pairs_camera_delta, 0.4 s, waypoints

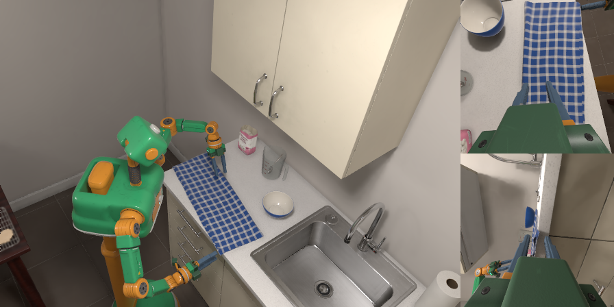R -70 449 1829, 79 -38 48, -7 72 69, 30. L -46 89 2019, 17 91 38, -84 34 -42, 36. Camera 1597, 7 -72 -69

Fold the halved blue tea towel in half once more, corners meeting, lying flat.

R: position x=+8 y=-2 z=+5 | L: position x=+87 y=+101 z=-67 rotation rx=-9.0 ry=-0.7 rz=-10.5
